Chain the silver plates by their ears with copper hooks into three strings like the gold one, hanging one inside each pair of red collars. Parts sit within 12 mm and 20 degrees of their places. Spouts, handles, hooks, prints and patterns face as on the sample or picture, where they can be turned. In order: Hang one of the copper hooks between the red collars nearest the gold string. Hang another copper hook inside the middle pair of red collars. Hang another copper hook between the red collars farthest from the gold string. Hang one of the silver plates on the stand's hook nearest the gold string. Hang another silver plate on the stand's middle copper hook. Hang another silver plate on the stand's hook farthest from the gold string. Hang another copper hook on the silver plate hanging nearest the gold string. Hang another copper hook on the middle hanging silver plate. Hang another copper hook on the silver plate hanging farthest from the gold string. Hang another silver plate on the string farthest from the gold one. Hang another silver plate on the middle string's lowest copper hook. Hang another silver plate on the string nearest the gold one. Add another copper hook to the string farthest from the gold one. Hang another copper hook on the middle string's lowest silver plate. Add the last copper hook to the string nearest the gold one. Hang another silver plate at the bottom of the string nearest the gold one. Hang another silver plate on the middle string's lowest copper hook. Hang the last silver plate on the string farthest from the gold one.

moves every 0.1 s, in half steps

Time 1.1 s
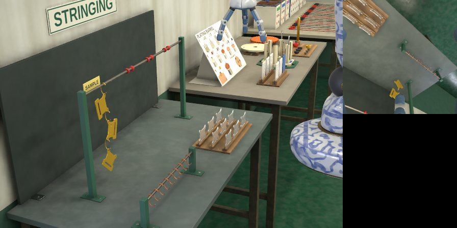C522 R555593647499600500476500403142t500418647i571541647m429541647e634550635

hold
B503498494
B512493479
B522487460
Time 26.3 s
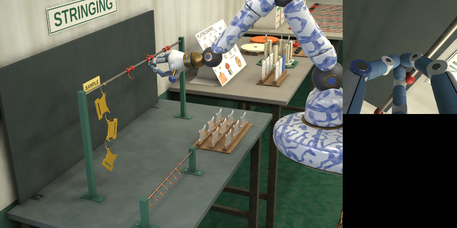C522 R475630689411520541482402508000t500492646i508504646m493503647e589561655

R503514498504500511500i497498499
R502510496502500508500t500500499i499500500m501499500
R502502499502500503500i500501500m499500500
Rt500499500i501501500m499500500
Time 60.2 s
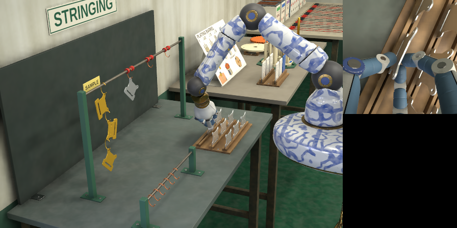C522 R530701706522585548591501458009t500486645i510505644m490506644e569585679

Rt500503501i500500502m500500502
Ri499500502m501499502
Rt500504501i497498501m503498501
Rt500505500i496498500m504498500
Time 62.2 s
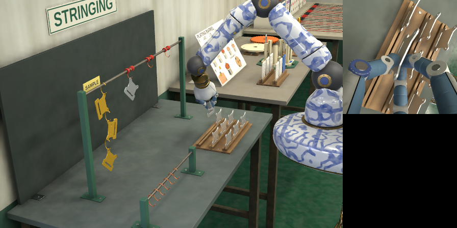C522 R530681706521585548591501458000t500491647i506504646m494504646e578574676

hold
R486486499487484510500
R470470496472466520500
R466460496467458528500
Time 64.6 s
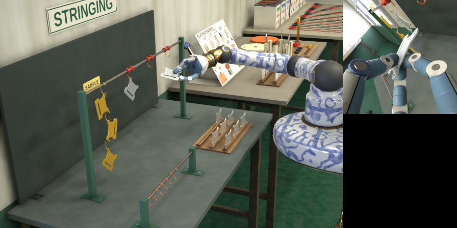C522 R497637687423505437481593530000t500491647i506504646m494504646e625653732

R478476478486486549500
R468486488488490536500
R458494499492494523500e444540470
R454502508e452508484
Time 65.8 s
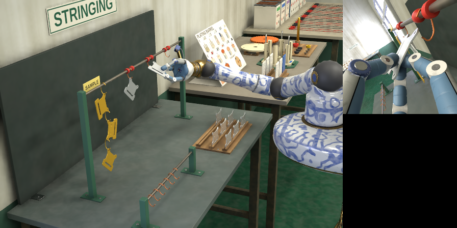C522 R485635686430480432455587521000t500491647i506504646m494504646e607670722

R495506496
R497506499
R498504501
hold
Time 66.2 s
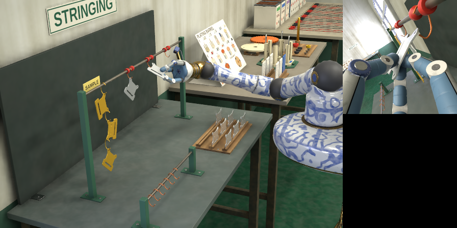C522 R484636685430480432455587521000t500491647i506504646m494504646e607671722

hold
R500498500
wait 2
R499500498t500515491i490488492m509489493
R497502499
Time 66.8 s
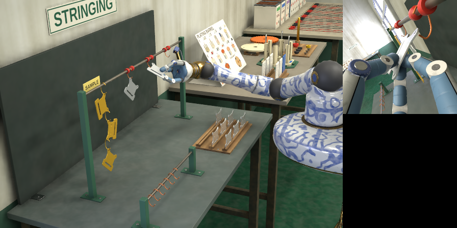C522 R484636685430480432455587521000t500491647i506504646m494504646e606671722

R497504499
R498504501
R498504501e501498502
R498504501e499496503
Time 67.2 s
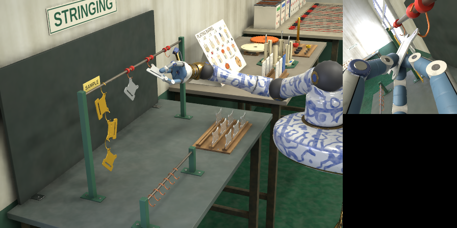C522 R484637685430480432455587521000t500491647i506504646m494504646e606671721

R497504502e500498500
R497504502e499500498
hold
R500502500
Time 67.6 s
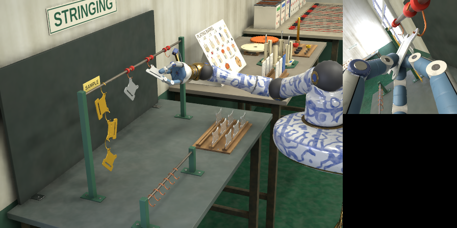C522 R483638686430480432455587521000t500491647i506504646m494504646e606671721

hold
hold
R496508505517500513500
R492516509534502524500
R485520518546502532500
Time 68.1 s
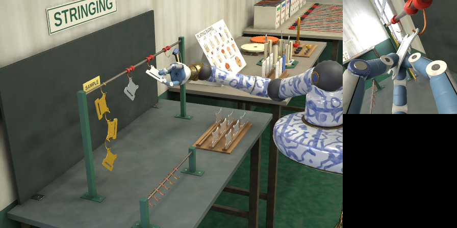C522 R482640687431482430448580531000t500491647i506504646m494504646e604671721

R480518521551502533500t500516491i491487492m508489493
R475514525554502534500
R475510525554504534500
R477506525555504536500
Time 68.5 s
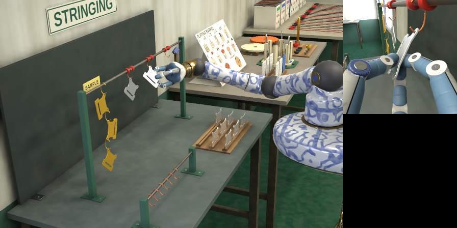C522 R478643691433493426433548557000t500491647i506504646m494504646e597667720

R481504523555502536500
R484500521551502533500e485466506
R489498518545502527500t500512493i492492494m507492495e492472507
R494498510528502516500t500504498i498497498m502497498e496484505
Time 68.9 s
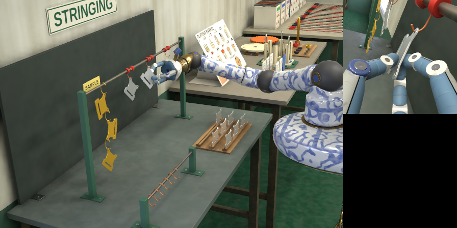C522 R475644695432505427427509568000t500491647i506504646m494504646e594661720

R498498504t500499500i501500500m499500500
R498500501501500502500t500499500i501501500m499501500
Rt500499500i502501500m498501500
Rt500498500i502501500m498501500
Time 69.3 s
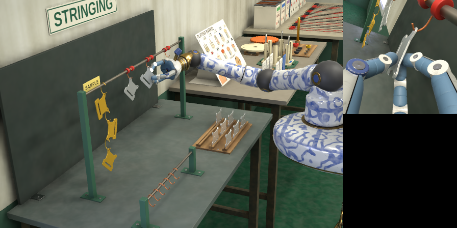C522 R474644696432506427427503569004t500488647i508505646m492505646e593660720

Rt500495499i506503500m494503500
Rt500494499i506503500m493503500
Rt500497499
Rt500499500
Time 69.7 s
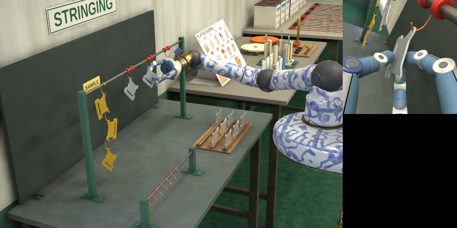C522 R474644696432506427427503569016t500483646i513508646m486508646e593660720

hold
Ri501500500
hold
hold
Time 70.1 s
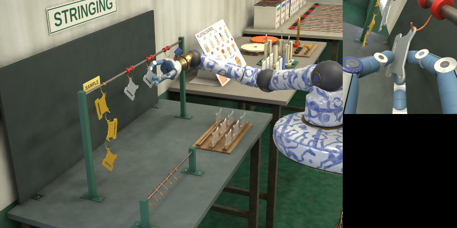C522 R474644696432506427427503569018t500483646i514508646m485509646e593660720

hold
hold
hold
hold
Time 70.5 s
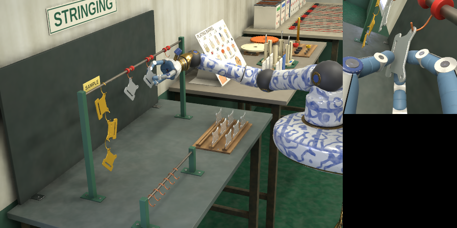C522 R474644696432506427427503569018t500483646i514508646m485509646e593660720

R513506515
R528512530
R543510535
R550504527
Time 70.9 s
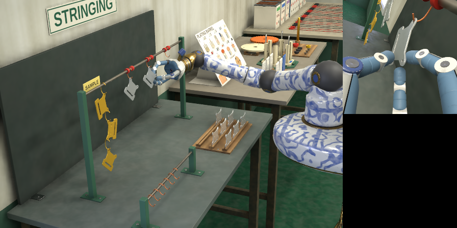C522 R479646701431506428428503569018t500483646i514508646m485509646e597662722

R559498515501502493500
R566494506497506483500t500499500i502501500m499501500e572494530
R561496502496512468500e577472534
R552504503493516456500e573450535
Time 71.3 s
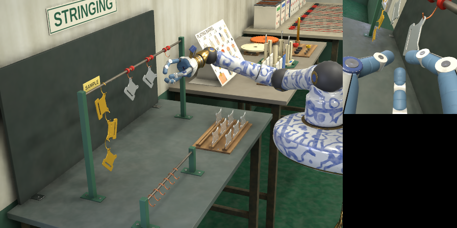C522 R492646703429513431432513572020t500482646i515509646m484509646e612661727

R543512508491524448500t500499500
R541516511491530443500
R539518512492534445500
R537518513493538447500
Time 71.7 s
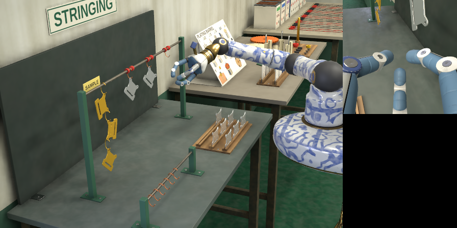C522 R500649705425536444458540582021t500481646i516509646m484509646e626645733

R538520515495542450500
R538520515496544452500
R538520518496548456500
R536522519497550458500
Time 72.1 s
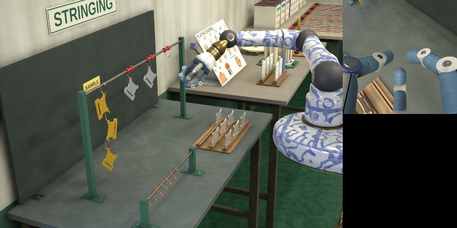C522 R508654709427559465500551586021t500481646i516509646m484509646e635620733

R536522519498552460500
R534522520498552460500
R535524521499554462500e477370439
R535526521500556463500
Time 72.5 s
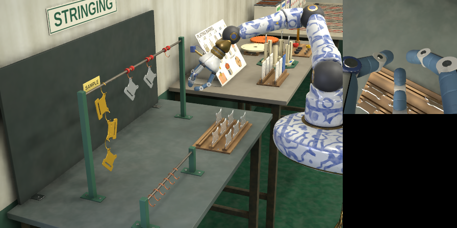C522 R515659714438578489544546577021t500481646i516509646m484509646e634594724

R532526521501558465500
R533528522502558467500
R533530522505558468500
R532530521506558469500
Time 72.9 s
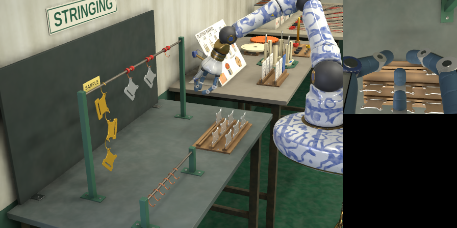C522 R523666719458590511580531551021t500481646i516509646m484509646e624576710

R532532521509560472500
R534534520512560472500
R533536518513560474500
R530538517515560478500
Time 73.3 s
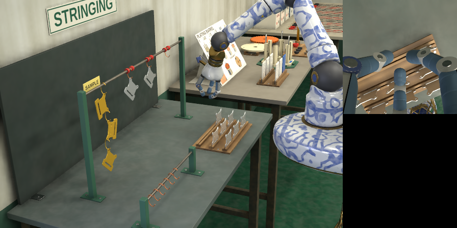C522 R530673723484594529598512513021t500481646i516509646m484509646e610572702

R531542514520560479500
R532544512523558480500
R528548509523554484500e428540499
R526550508523548487500
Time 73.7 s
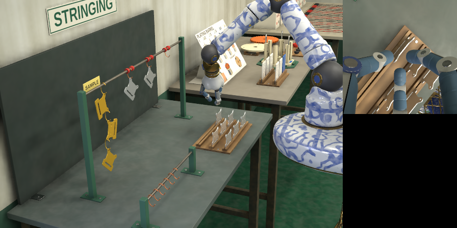C522 R538682727511589543596501473021t500481646i516509646m484509646e596576700

R519556505518532492500
R510554501510516494500
R504536500503506498500
R502514499
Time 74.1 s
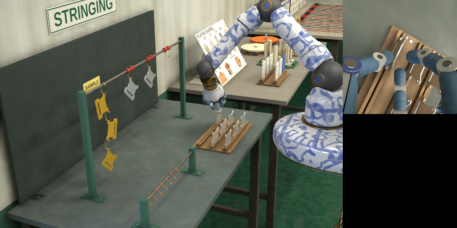C522 R540691728522585548591500458021t500481646i516509646m484509646e587584701

R501502497500500500500
hold
R498502501
R500516500501500502500
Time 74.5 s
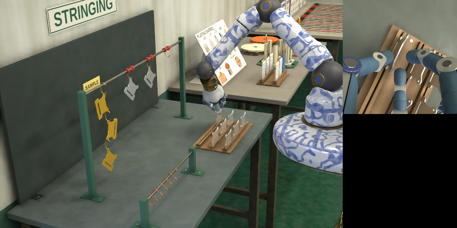C522 R540692727522585548591500458021t500481646i516509646m484509646e587584701

R500532500501502502500
R500538500
R500536500t500502500i498499500m502499500
R500526500t500502499i497499499m503498499
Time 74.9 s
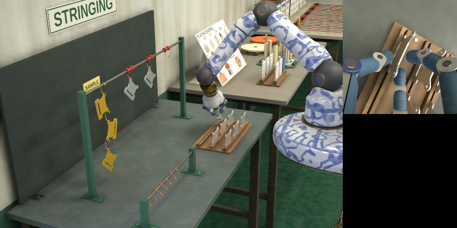C522 R540699728523585548590500457021t500482646i516509646m484509646e584588702

R500518500t500506497i492496496m508495496
R500510500t500501500i499500500m501499500
Rt500504499i495497498m505497498
Rt500507497i491495495m508495495
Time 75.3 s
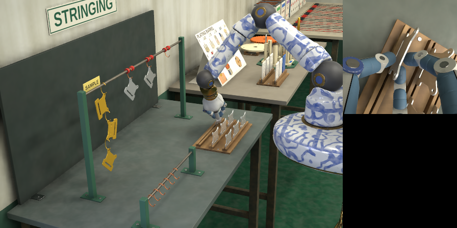C522 R540702728522585548590501457012t500485645i512507645m489507645e583590703

Rt500501501i500500502m500500502
Rt500498502i502501503m499501503
Rt500495503i507504504
Rt500496501m502499501
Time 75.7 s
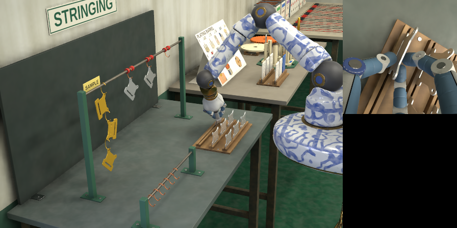C522 R540702728522585548590501457010t500486646i511507646m490506646e583590703

Rm503498500
Rt500499500m504497500
Rm504497500
Rm504497500
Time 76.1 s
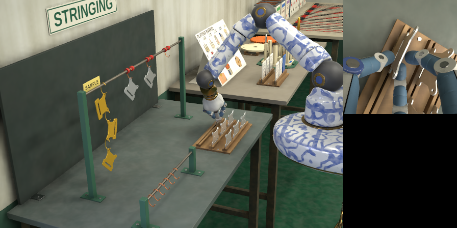C522 R540702728522585548590501457012t500483647i514508647m493505647e583590703

R500498500501500502500t500505498i494497497m505497497
Rt500510496i488493494m510494493
Rt500514493i483490490m515490488
Rt500510495i487492492m513491490
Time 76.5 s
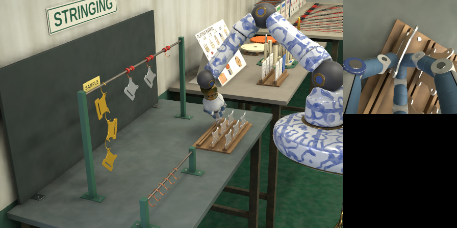C522 R540701728522585548590501457001t500489645i508504644m497503645e583589702

R500498500t500509495
R500488500t500509496
R500474500
R500456500
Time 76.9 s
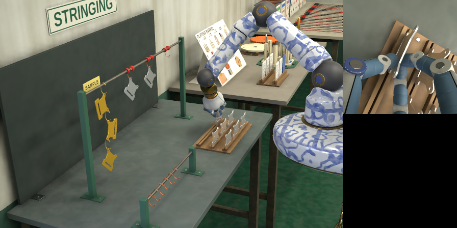C522 R540699728522585548590501457000t500489645i508504644m497503645e584588702

R500438500
R500420500m513492491e533458488
R501416502
R501444502
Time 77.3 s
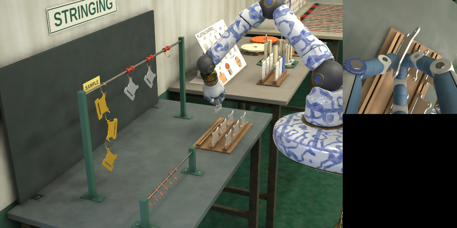C522 R541684728521585548590502457000t500489645i508504644m497502645e590579699

R500478500
hold
hold
R486486499489484513500
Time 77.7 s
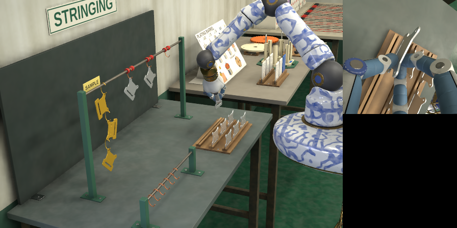C522 R541681728522585548590502457000t500489645i508504644m497502645e591578698

R469472499478470526500
R465462499474462535500
R464462497475460537500
R463458496476458539500
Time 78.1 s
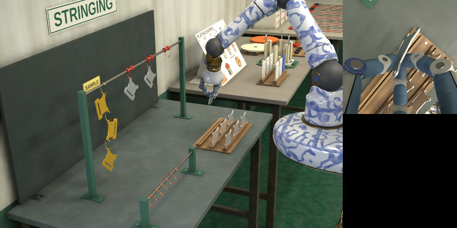C522 R533675727492593536596517479000t500489645i508504644m497502645e605571700

R465456495478458538500
R467456494481456539500e588510537
R467456494483456539500t500510495e591530552
R468452493484456541500e592550565
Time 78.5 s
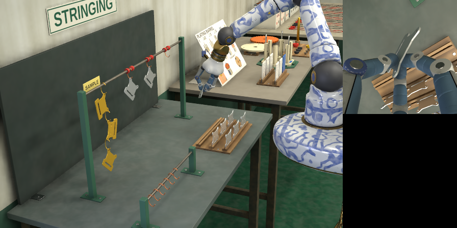C522 R525666725460590517591540504000t500489645i508504644m497503645e622572706

R470450492485454543500e591574575
R473450492485454543500i488494493
R473452492487456542500
R474452492488458544500
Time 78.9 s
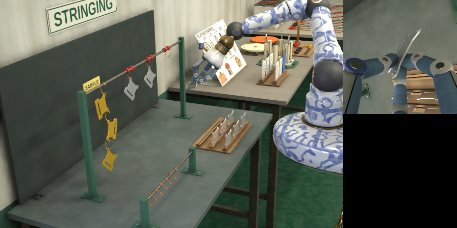C522 R519655723435575492572565526000t500489645i508504644m497503645e639590721

R477454492487458546500
R483456494487458546500
R484460493487460546500
R485462490488462548500
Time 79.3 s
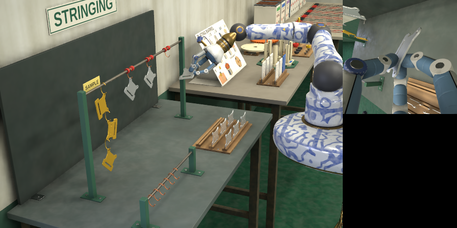C522 R515646721421551466539585536000t500489645i508504644m497503645e645621732

R485466490488462548500
R488470491489466550500
R490474490490468552500
R495476491489470554500
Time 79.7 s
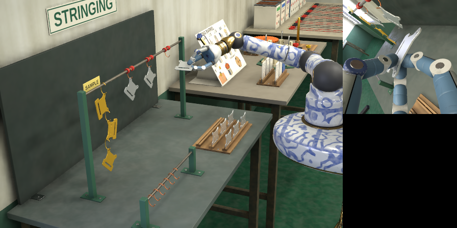C522 R513639719419520444499594535000t500489645i508504644m497503645e638649733

R495480491489472554500
R492484493491476553500
R485488495493482548500
R473494501495488535500
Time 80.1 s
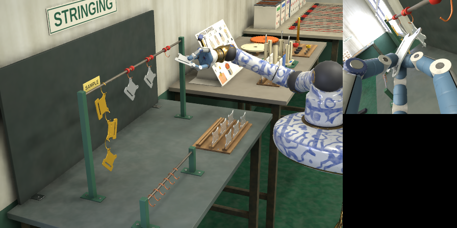C522 R511635717429488431460588526000t500489645i508504644m497503645e626667727

R461498508495492524500
R456502511498496513500
R459506512
R474504508
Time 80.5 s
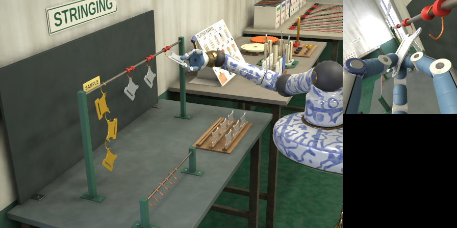C522 R503635719434479428449583523000t500489645i508504644m497503645e614668725

hold
hold
hold
hold
R502502499
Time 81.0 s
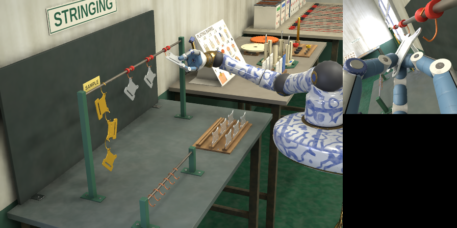C522 R502635719433479429449583523000t500489645i508504644m497503645e612667725

R500504500
R498504501
R498502501
hold
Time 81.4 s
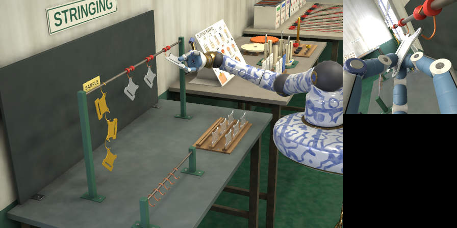C522 R502636720433479429449583523000t500489645i508504644m497503645e612668725

hold
R500502500
R497504499
R497506499
R498504501
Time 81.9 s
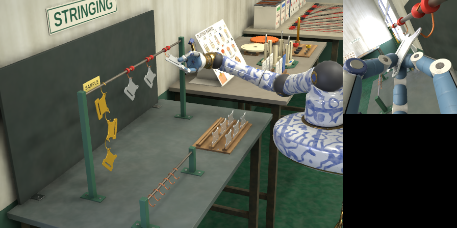C522 R501637720433479429449583523000t500489645i508504644m497503645e612668725

R498504501
R497504502
R497504499
R498504501
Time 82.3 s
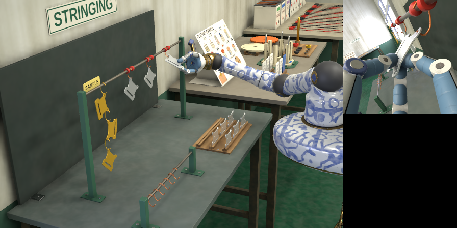C522 R501638720433479429449583523000t500489645i508504644m497503645e611668725

hold
hold
hold
R493506504519504510500
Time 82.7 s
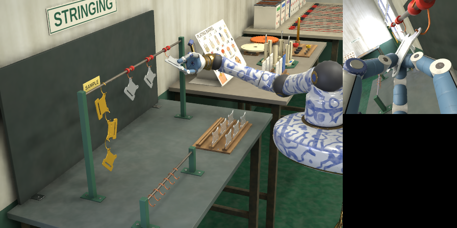C522 R501639720433480428449583524000t500489645i508504644m497503645e611668725

R487514510539510519500
R484518516550512527500
R483518519555514528500
R481514523558516529500e502466515
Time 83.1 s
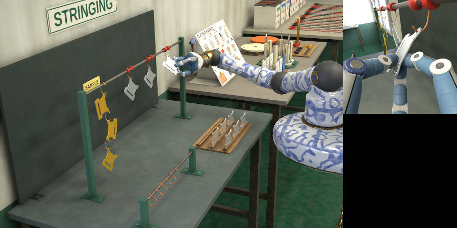C522 R497643723429493430440557556000t500489645i508504644m497503645e609665725

R477510525560516528500e506464515
R481508527560516528500e506474510
R485504522561516530500
R490500519555514528500
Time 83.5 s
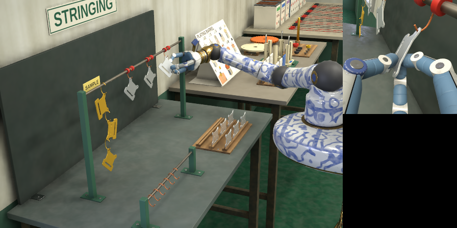C522 R493644729421507438440514578000t500489645i508504644m497503645e610660727

R493498516548512523500t500507496i491495495m510493493
R494500510529508515500t500502499i497498499m504498498
Rt500499500i501500500m499500500
R500500500t500499500i501501500m499501500
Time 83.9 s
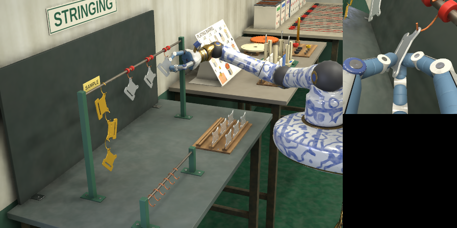C522 R492645731418510444443495582003t500487645i509505645m495503646e612660728

Rt500499500i501501500m498501500
Rt500498499i502501499
Rm498501499
Rt500498500i500500499
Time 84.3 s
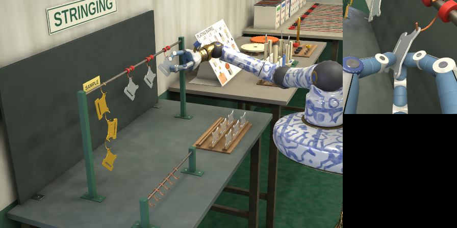C522 R492645731418510444443495582007t500486645i510506644m494504645e612660728

Ri501501501m495503500
Rt500499501i502502502m493504501
Rt500499501i503502502
Rt500499501i503502502m495502501
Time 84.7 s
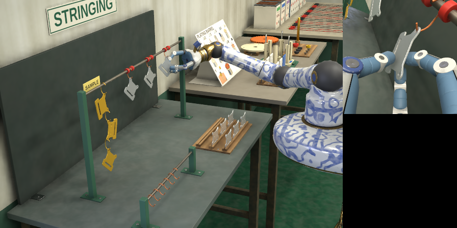C522 R492645730418510444443495582014t500484646i512507645m488508646e612660728

Rt500499501m497501501
Ri502501501
hold
hold
